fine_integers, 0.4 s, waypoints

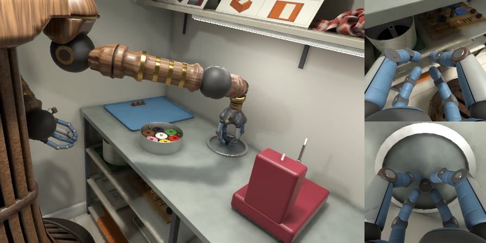R 692 -641 853, 0 0 -100, 71 70 0, 35, tips 0 -28 179, 27 0 179, 0 27 178, -28 0 179. L 350 66 763, 57 -66 -49, -32 -73 60, 29, tips 0 25 178, 24 0 178, 0 -24 178, -24 0 178. Base. Camera -539 -890 1495, 84 35 -42, 43 -89 12
69196,-64079,85328,12090,28972,4,3532,0,-2764,17877,2725,-12,17883,13,2728,17847,-2781,-20,17898,35000,6597,76262,22180,-1026,8930,2915,0,2461,17849,2416,0,17850,-3,-2414,17849,-2427,0,17848,0,0,0

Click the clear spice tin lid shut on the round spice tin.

69251,-64035,85142,12078,28932,-14,2589,0,-2264,17877,2225,-12,17883,13,2328,17847,-2186,-20,17905,34976,6640,76282,22178,-1027,8932,2943,0,2461,17854,2448,0,17865,-3,-2445,17864,-2457,0,17862,24,-6,-1
